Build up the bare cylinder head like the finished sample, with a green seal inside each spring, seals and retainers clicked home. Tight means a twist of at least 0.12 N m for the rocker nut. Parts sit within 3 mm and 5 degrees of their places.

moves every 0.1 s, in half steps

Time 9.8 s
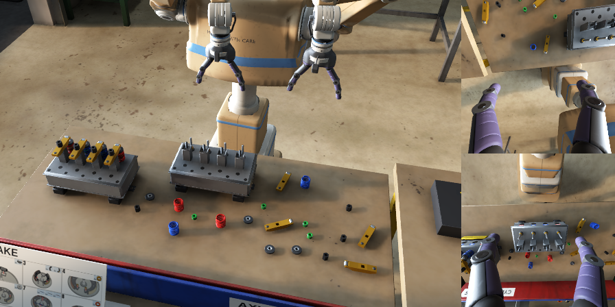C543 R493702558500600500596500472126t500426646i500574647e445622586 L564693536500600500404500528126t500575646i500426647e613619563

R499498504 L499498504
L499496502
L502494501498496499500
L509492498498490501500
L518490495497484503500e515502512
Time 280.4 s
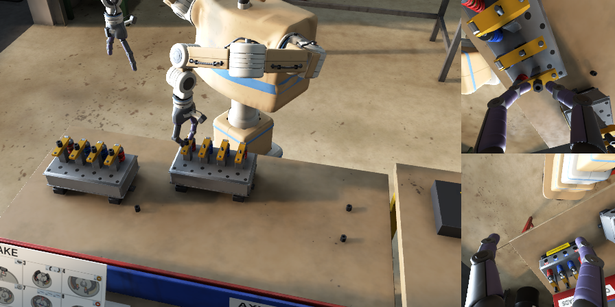C543 R403708605500600500572500430126t500426646i500574647e402635659 L465738530500600500451500413024t500521646i500480646e512649510

L504498501500390500500e497498503
L504498501500390500500e497498503
L504498501500392500500e499496504
L504498501500388500500e498502501
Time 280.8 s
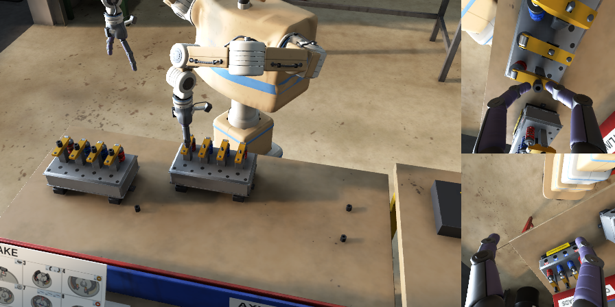C543 R403708605500600500572500430126t500426646i500574647e402635659 L465738530500600500519500402024t500521646i500480646e512649510

L504496499500392500500
L502496499500390500500e498504499
L502498501500390500500e499498502
L504498501500392500500e499496504
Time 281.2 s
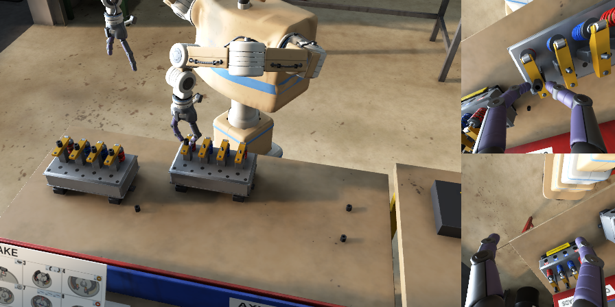C543 R403708605500600500572500430126t500426646i500574647e402635659 L465738530500600500583500445024t500521646i500480646e512649510

L504498501500398500500
L504498501500434500500
hold
hold
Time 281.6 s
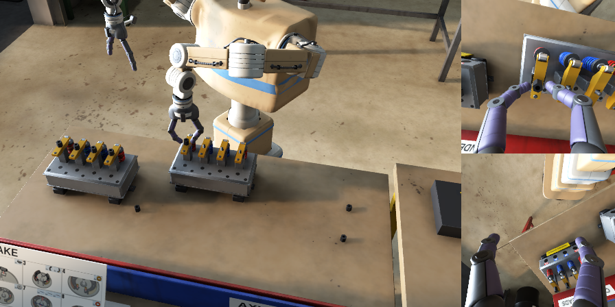C543 R403708605500600500572500430126t500426646i500574647e402635659 L465738530501600500600499500024t500521646i500480646e512650510

hold
Lt500495500i500504500
L502498499499506502500
L502498499499514502500t500495500i500504500
L504496499500526500500t500495500i500504500
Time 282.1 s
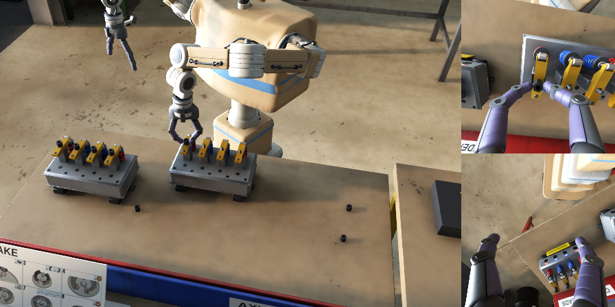C543 R403708605500600500572500430126t500426646i500574647e402635659 L465738530500600500600500496016t500516646i500484646e512650509

L504496501500560500500t500497500i500504500e499486510
L504498501500594500500t500499500i500501500
L504498501500610500500t500483491i500525487
L502498501500612500500t500467479i500545467e500480515
